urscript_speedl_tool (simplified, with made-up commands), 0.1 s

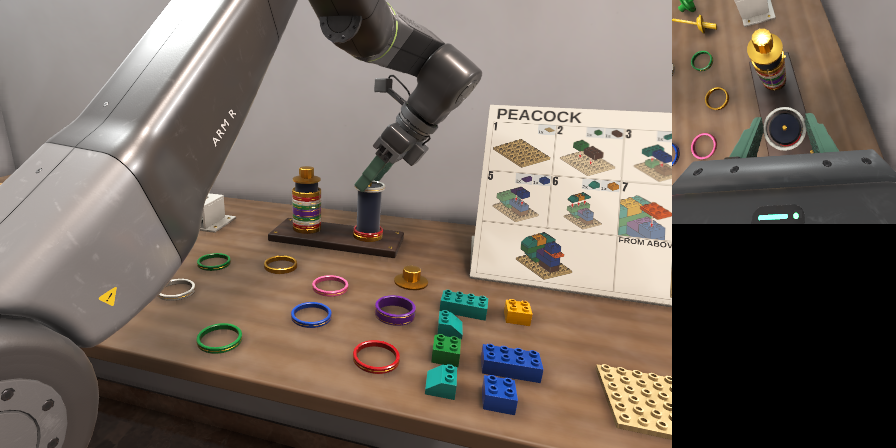R 65 216 804, -52 81 25, 45 1 89, 55. Base. Camera 344, 1 35 94, 100 -2 0

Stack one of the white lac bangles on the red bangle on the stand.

speedl(in_tool([-0.075, 0.001, 0.115, 0.00, 0.00, 0.00]), a=5)
rq_move(139)
set_base([0.000, 0.000, 0.00])
